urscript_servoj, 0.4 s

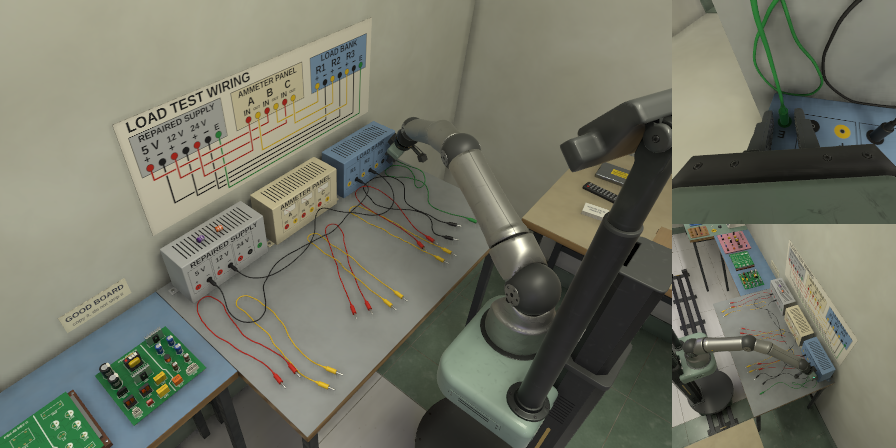R joints 27 64 -10 54 22 31 -49, 740 -420 859, 49 -24 -84, 0 96 -28, 26. Torso joints 492. Base. Camera -112 799 1868, 51 -54 -67, -73 -68 -1
servoj([0.4769, 1.1176, -0.1804, 0.9346, 0.3791, 0.5403, -0.8556])
rq_move(194)
set_torso([0.492])
set_base([0.000, 0.000, 0.0000])

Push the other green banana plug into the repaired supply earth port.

servoj([0.4795, 1.0490, -0.1677, 1.0326, 0.3842, 0.5082, -0.8690])
